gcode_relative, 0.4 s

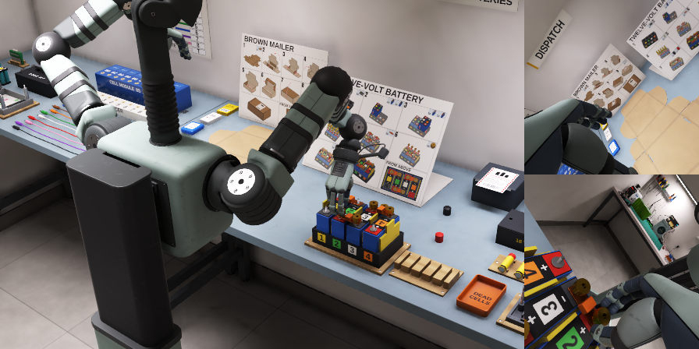R 421 -198 129, 0 0 -100, -98 -18 0, 23, tips 12 21 104, 20 56 105, 5 57 105, -9 37 47. L 435 360 400, 0 0 -100, -100 0 0, 81, tips 13 10 103, 18 -89 104, 3 -89 105, -11 -90 102. Base. Camera -822 -1018 1087, 66 57 -50, 63 -78 -6

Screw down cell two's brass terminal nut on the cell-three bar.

T1 G91 G1 X-0.4 Y0.1 Z0.2 A0.2 B0.0 C49.0 S26.0
T1 M100 (index) 0.4 1.7 0.1
T1 M100 (ring) 0.0 -1.1 4.0
T2 G91 G1 X-0.5 Y-0.1 Z0.2
